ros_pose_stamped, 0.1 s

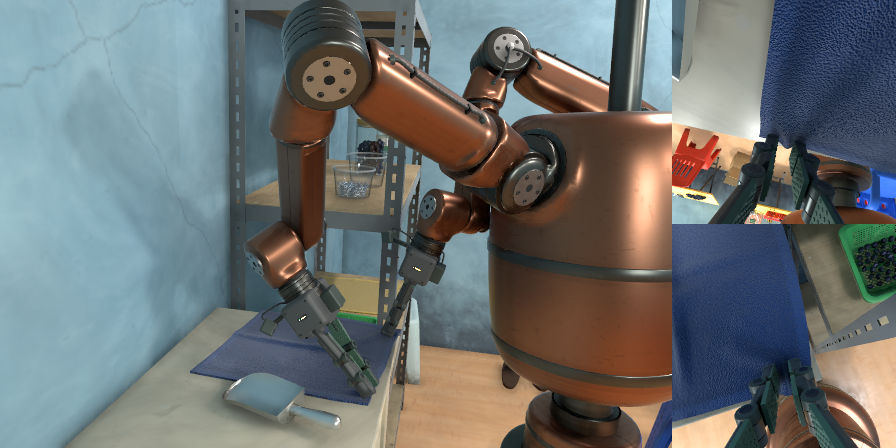R 286 271 826, 25 21 -95, 65 -76 0, 14. L 131 452 827, -48 -42 -78, 66 -75 0, 17. Camera -505 946 1296, 81 -54 -24, -55 -84 4
right_pose: {position: {x: 0.2861, y: 0.2711, z: 0.8264}, orientation: {x: -0.925, y: -0.343, z: -0.154, w: 0.058}}
right_gripper: {position: 0.0141}
left_pose: {position: {x: 0.1310, y: 0.4516, z: 0.8270}, orientation: {x: 0.882, y: 0.331, z: -0.314, w: 0.118}}
left_gripper: {position: 0.0167}

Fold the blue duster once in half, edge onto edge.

right_pose: {position: {x: 0.2834, y: 0.2738, z: 0.8241}, orientation: {x: -0.925, y: -0.343, z: -0.154, w: 0.058}}
right_gripper: {position: 0.0072}
left_pose: {position: {x: 0.1336, y: 0.4476, z: 0.8246}, orientation: {x: 0.882, y: 0.331, z: -0.314, w: 0.118}}
left_gripper: {position: 0.0088}
